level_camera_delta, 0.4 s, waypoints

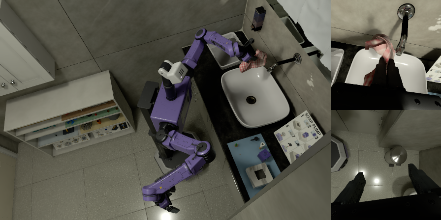R -158 1384 178, 42 90 -11, 43 -30 -85, 94. L 397 1240 1022, 71 68 20, 27 0 -96, 7. Base. Camera 1705, -12 87 48, 99 14 0

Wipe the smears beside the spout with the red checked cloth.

R500500500500500500500 L537491405502515489499 B500500500
